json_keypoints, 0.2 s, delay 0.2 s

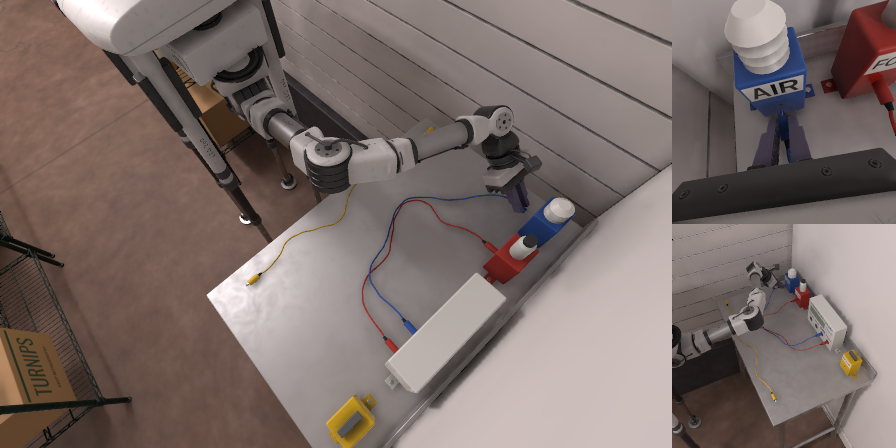R 900 278 51, 68 -6 -73, -6 -100 2, 13. Base. Camera 920 -255 803, -37 23 -90, 69 72 -10
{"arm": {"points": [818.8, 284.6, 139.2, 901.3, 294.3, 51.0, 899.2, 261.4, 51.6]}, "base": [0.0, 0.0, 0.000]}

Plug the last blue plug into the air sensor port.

{"arm": {"points": [832.6, 283.0, 139.1, 914.8, 286.2, 51.1, 913.6, 266.2, 51.5]}, "base": [-0.1, 0.0, 0.000]}
